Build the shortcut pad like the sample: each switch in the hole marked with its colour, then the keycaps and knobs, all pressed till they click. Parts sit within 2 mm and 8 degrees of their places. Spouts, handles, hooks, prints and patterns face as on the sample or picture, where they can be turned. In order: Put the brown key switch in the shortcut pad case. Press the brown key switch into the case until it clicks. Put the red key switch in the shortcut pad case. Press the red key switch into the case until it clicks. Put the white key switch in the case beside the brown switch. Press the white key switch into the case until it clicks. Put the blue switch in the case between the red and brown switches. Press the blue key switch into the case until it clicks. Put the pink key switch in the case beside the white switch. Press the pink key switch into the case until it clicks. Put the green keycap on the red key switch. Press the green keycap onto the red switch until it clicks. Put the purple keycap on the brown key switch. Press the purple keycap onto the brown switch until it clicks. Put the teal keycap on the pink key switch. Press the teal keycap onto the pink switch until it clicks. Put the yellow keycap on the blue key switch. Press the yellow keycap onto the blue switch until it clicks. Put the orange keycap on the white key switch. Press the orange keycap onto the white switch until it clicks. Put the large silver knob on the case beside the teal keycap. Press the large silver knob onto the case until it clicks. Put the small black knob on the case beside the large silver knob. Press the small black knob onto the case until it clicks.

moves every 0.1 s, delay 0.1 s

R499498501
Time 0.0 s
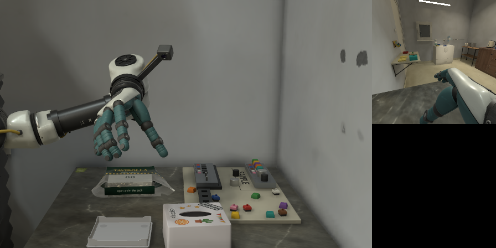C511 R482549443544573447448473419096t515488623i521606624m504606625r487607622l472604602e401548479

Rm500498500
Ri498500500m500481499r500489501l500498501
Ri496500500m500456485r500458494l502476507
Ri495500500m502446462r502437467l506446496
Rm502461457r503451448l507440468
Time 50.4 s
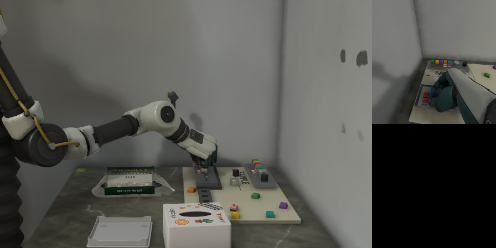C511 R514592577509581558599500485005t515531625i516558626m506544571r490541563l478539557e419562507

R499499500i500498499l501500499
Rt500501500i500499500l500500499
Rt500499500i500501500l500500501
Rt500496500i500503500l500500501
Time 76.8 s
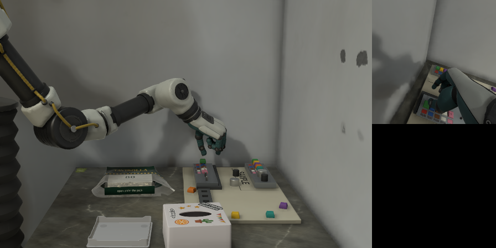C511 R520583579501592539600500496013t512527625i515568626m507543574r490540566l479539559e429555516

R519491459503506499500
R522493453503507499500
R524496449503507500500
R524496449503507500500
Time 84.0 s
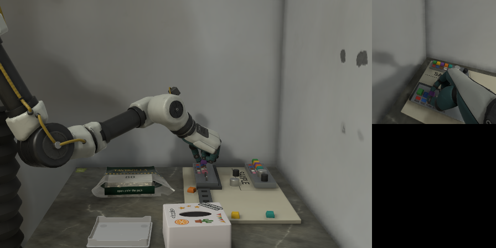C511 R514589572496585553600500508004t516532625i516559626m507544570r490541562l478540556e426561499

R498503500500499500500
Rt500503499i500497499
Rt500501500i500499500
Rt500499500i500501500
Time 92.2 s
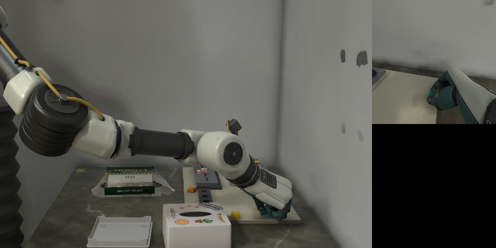C511 R547596496507585553599500487004t516532625i516558626m506544571r490541563l479540557e443538450

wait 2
R498496500
R498491500
R498482504
R495472509
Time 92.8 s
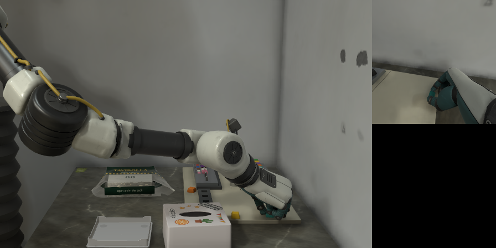C511 R547594495507585553599500487004t515532625i516559626m506544571r490541563l479540557e443536448

R490468518500499500500
R483471531500498500500
R478477543500498500500
R475484548500498500500
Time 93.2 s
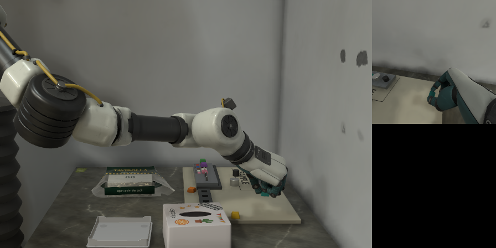C511 R543583505506585552599500489004t515532625i516559626m506544571r490541563l479540557e443533444

R475489551501498500500
R475493550500497500500
R474496551500497500500
R474498551
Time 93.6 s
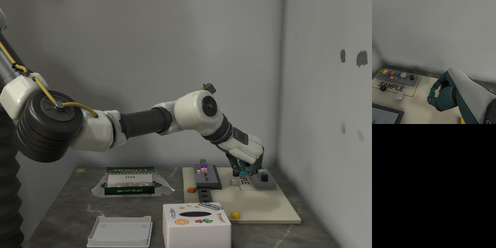C511 R533579525505585553600500492004t515532625i516559626m506544571r490541563l479540557e439546456

R475499550500498501500
R474500551500497500500
R475502549500497500500
R476504547
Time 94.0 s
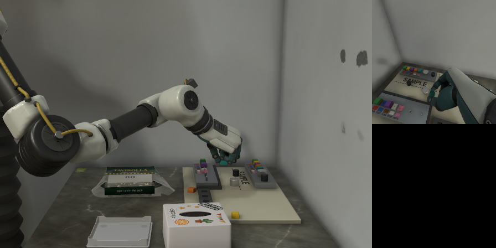C511 R522580546503585553600500495004t515532625i516559626m506544571r490541563l479540557e432558477

R480507540500498500500
R484512530
R490514518
R494512509
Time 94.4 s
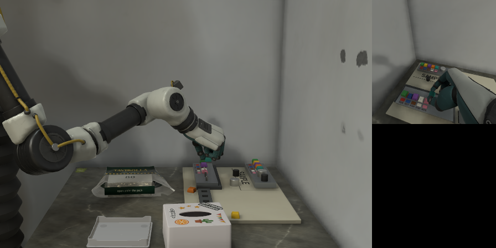C511 R515584561501585553600500497004t515532625i516559626m506544571r490541563l479540557e425562491

R497507502
hold
hold
R499498500
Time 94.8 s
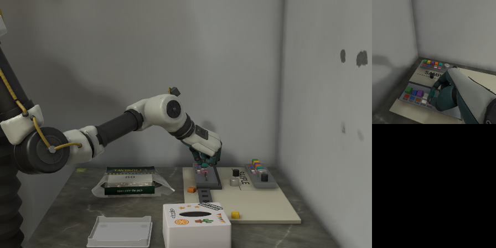C511 R514587563501585553600500497004t515532625i516559626m506544571r490541563l479540557e424562492

hold
R499499500
R500501500
R500504500
R500505501
R499505501
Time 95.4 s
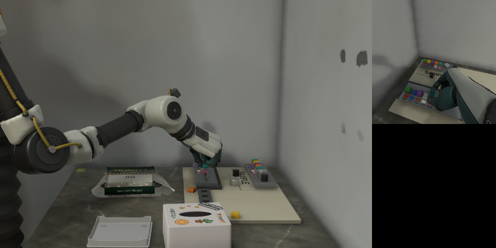C511 R515589563501585553600500497004t515532625i516559626m506544571r490541563l479540557e424562492

hold
R499500499t500504499
R499500499500501500500t500501500i500499500
Rt500499500i500501500
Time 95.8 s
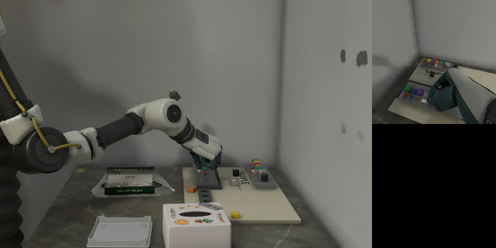C511 R515590563501585553600500497004t515532625i516558625m506544571r490541563l479540557e424563492

Rt500497500i500504500
Rt500495500i499506500
Ri499508500m500500502r500500501l500500501
Rt499499499i499505500r500500502l500500502
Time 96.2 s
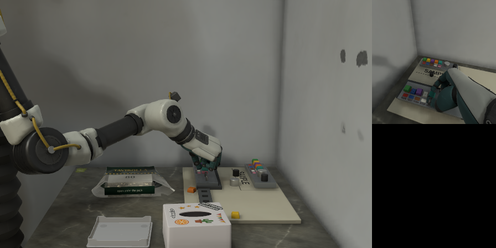C511 R515590563502585553600500496011t515527625i515562625m506544571r490541563l479540557e423563492

Rt500501499m500500502l500499502
Rm500500502
Rr500499501
Rl501500501
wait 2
Rt500504500i501495500
hold
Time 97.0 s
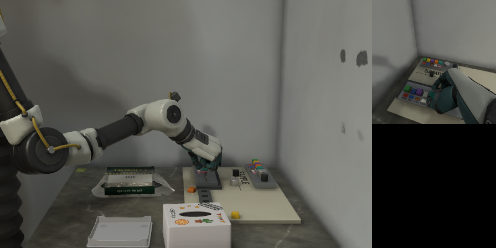C511 R515590563502585553600500496012t515528624i515566625m506544574r490540566l479539560e423563492

Ri501495500
Rt500498500i500495500
Ri500495500
Ri500495500
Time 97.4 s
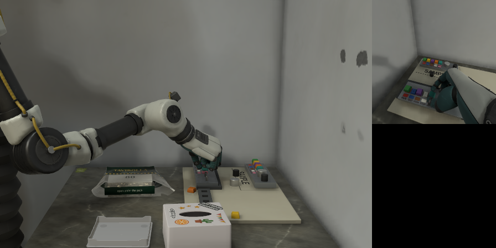C511 R515590563502585553600500496007t515529624i516559626m506544574r490540566l479539560e423563492

hold
Rt500503500i500497499m500500499r500500499l500500499
Rm500500498r500500498l500500498
Rm500500497
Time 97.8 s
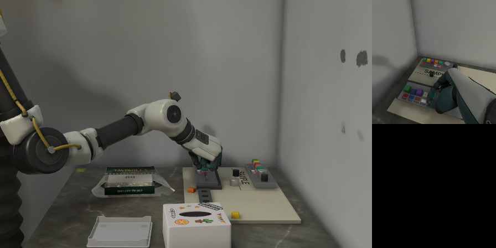C511 R515590563502585553600500496006t515529624i516557626m506544574r490540565l479539559e423563492

Rr500501498l500500498
Rm500500498
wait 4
Rt500501500i500499500
Rt500499500i500499500
Rt500498500i500502500
Rt500496500i500504500
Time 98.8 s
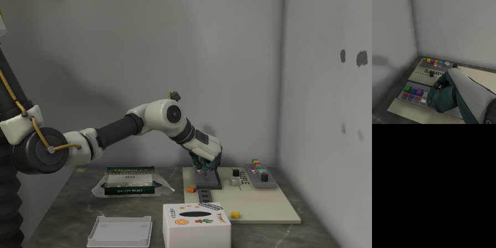C511 R515590563502585553600500496007t515528625i516558626m506544570r490541563l479539557e423563492

Rt500495500i499509499m500500501r500500501l500500501
Rt500499500m500500502r500500502l500500502
Rt500502500i499505500m500500502
Ri500501500m500500502r500500502l500500502
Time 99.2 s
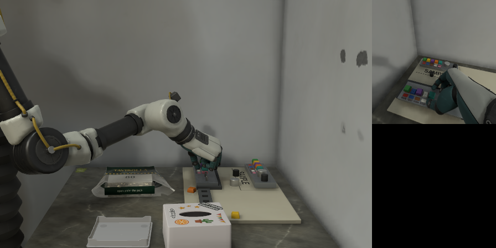C511 R515590563502585553600500496014t515526625i515566625m506544572r491541565l479539559e423563492

Rr500499501
Rm500500501
R498498500m500500501
R497498500
R496498500
hold
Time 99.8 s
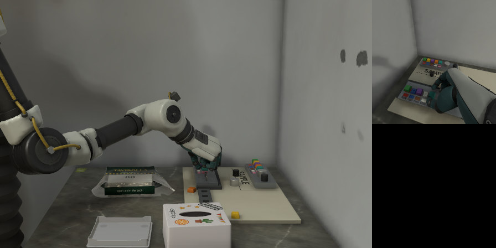C511 R514590563502585553600500496012t515527625i515566625m506544574r491540566l478539560e423563492

hold
hold
R500492501497500500500
R501487502494500500500
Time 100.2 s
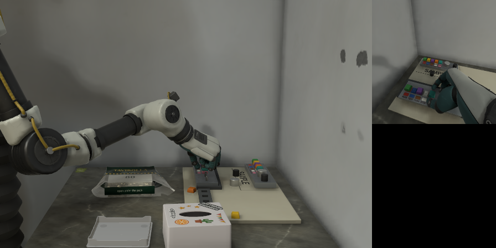C511 R514590563502586552600500496012t515527625i515566625m506544574r491540566l478539560e423563493

R505486503492500500500
R508492502491500500500
R511495502491500500500
R511498502493500500500
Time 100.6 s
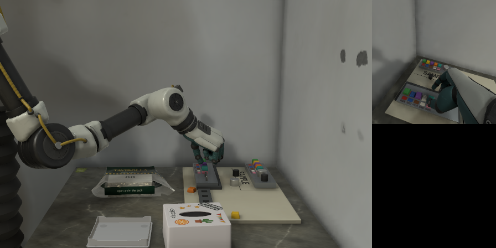C511 R517587563501591541600500496012t515527625i515566625m506544574r491540566l478539560e427560499

R506502501496499500500
R501507499
R498509498
R497513497
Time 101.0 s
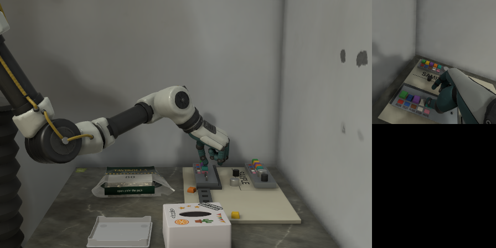C511 R519588563501592538600500497012t517528624i515566625m506544574r491540566l478539560e428559501

R497516497t497500500
R497518498
R498514500t494499500
R499509501t492498500
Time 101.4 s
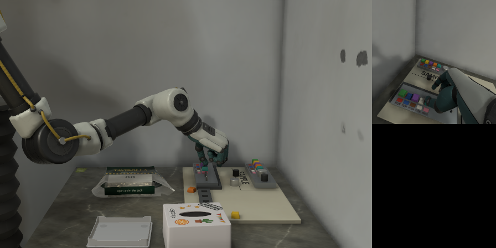C511 R519588562501592539600500497010t521530624i515566625m506544574r491540566l478539560e428560500

R500504502498501500500t491498501
R500501502t490498501
R499501501t490499500
Rt492499500
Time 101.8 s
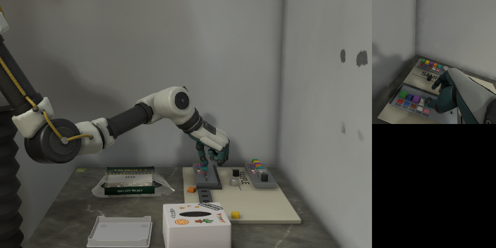C511 R520588563501592538600500497013t516527625i515566625m506544574r491540566l478539560e429559501

Rt493500500
Rt493500500
hold
R498501499t493498499i500502500
R498496499
R498492497t494497499
